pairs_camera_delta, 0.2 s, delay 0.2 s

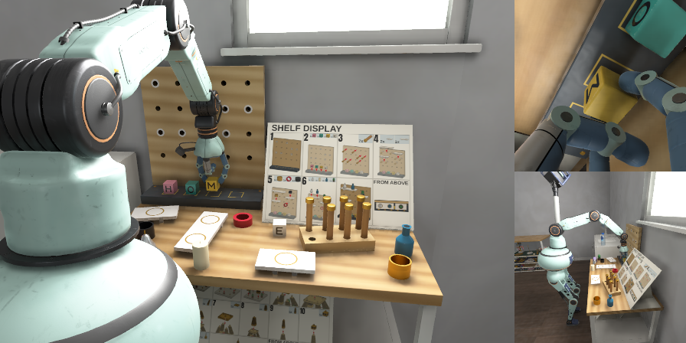R -145 28 1184, 3 91 41, 15 -41 90, 40, tips 0 29 102, 25 13 150, -23 12 149. Base. Camera 502, -2 -94 -33

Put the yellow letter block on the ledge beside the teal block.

position x=+2 y=+12 z=+9 rotation rx=+0.8 ry=+0.5 rz=-1.3 grip=-15 thumb thumb_x=+0 thumb_y=+0 thumb_z=+0 index index_x=-4 index_y=-1 index_z=-1 middle middle_x=+5 middle_y=+0 middle_z=-1 | base forward=+0 left=+0 turn_left=+0.0
